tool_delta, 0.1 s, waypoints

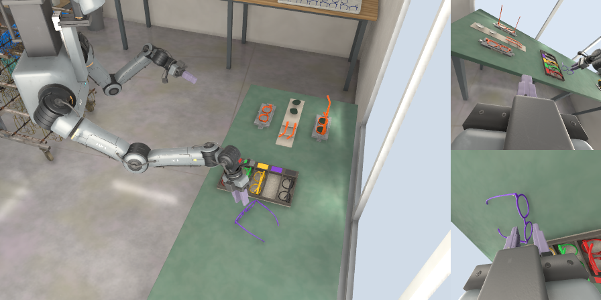R 85 1178 941, 26 94 -21, -73 33 60, 30. L -140 1057 1606, 83 31 -46, -37 -31 -88, 0. Base. Camera 1262, 1 69 72, 100 -2 0

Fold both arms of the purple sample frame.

R500500504 L500499500500500500501 B500500500
